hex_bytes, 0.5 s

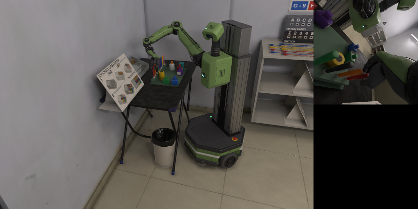R -75 793 1831, -24 86 -45, 79 -10 -61, 23, tips 15 28 125, 24 66 126, 6 66 126, -10 41 66. Base. Camera 1628, -3 53 85, 100 6 0

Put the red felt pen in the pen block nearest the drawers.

800800800800800800F4E80284C8018017AA8028007A3802800800800800800800
